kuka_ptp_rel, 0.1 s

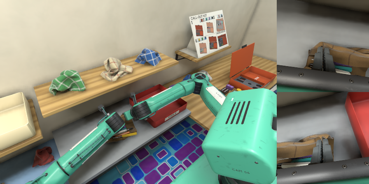R joints 92 26 -95 113 -133 87 -88, 626 -46 934, 68 -4 -73, -5 -100 1, 3. L joints 76 34 -76 116 41 -88 74, 633 97 932, 67 -3 -74, -5 -100 1, 3. Torso joints 544. Base. Camera 65 281 1605, 64 -46 -61, -59 -81 -1

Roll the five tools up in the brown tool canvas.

R: PTP_REL {A1 -0.25, A2 -0.06, A3 -0.21, A4 -1.16, A5 -0.85, A6 -0.97, A7 -0.43}
R: GRIP(0.6)
L: PTP_REL {A1 0.17, A2 -0.28, A3 -0.60, A4 -1.20, A5 -0.92, A6 1.11, A7 -0.26}
L: GRIP(1.1)
